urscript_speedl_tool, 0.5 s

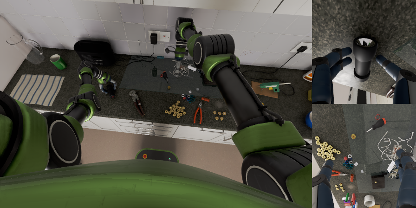R 137 677 573, 0 100 -1, 11 1 99, 126, tips 0 -75 146, 12 74 147, -12 74 147. L -348 872 513, 10 97 -20, 92 -1 40, 50, tips 0 34 145, 12 -33 147, -12 -33 147. Camera 897, 0 91 41, 100 0 0

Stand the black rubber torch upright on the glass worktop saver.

speedl(in_tool([0.000, 0.000, 0.000, 0.00, 0.00, 0.00]), a=5) # right
rq_move(0) # right
set_thumb([0.000, 0.000, 0.000]) # right
set_index([0.000, 0.000, 0.000]) # right
set_middle([0.000, 0.000, 0.000]) # right
speedl(in_tool([0.000, 0.000, 0.001, 0.00, 0.00, 0.00]), a=5) # left
rq_move(201) # left
set_thumb([0.000, -0.021, 0.000]) # left
set_index([0.000, 0.021, 0.000]) # left
set_middle([0.000, 0.021, 0.000]) # left
